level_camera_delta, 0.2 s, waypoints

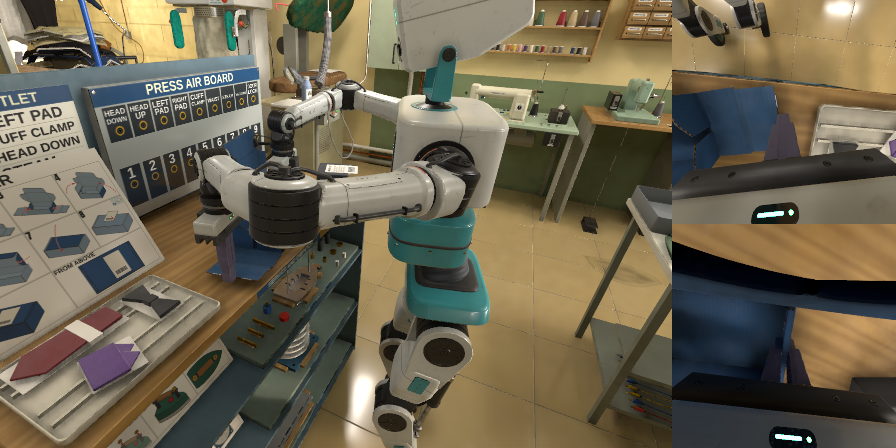R -148 499 1008, 0 100 1, 21 -1 98, 9. L -226 495 634, 0 100 -2, -20 -2 -98, 0. Base. Camera 525, 1 49 87, 100 -3 0

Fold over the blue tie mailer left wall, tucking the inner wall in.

R500500498499500500491 L501472509501500500501 B500500500
